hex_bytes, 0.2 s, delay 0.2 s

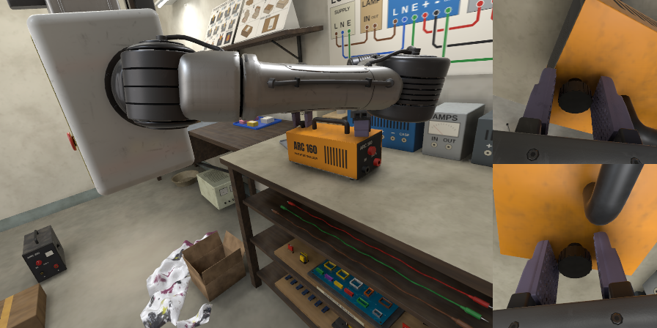R 311 251 761, 0 100 0, 49 0 87, 36. L 170 251 950, 0 100 0, 77 0 -63, 36. Base. Camera 395, -6 37 93, 99 16 0

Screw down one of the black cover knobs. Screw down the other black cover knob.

7F97DD7227FD8017E69D57EF7E87278008008009E2800800800
